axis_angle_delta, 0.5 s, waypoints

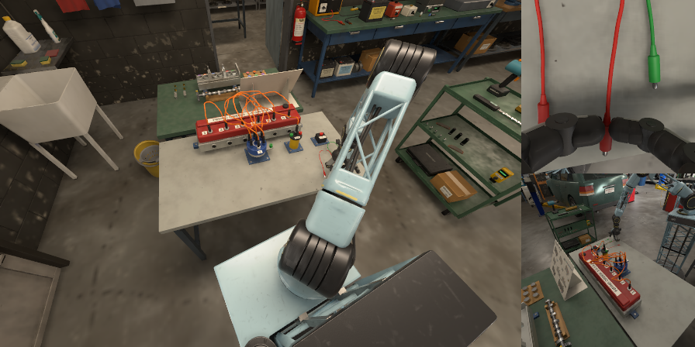R 442 -551 36, -3 -6 -100, -40 -92 6, 2, tips 0 -15 156, 30 110 168, 0 11 159, -30 111 168. Base. Camera 6 170 973, 53 -27 -81, -45 -89 0

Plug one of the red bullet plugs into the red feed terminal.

position: 6.0 -2.4 9.0; rotation: -0.38 -0.92 -0.06 24.4; gripper: 0.0; thumb: 0.0 1.7 -1.1; index: 0.0 -1.5 0.8; middle: 0.0 -2.8 -2.0; ring: 0.0 -1.2 0.6
base: 0.0 0.0 0.0
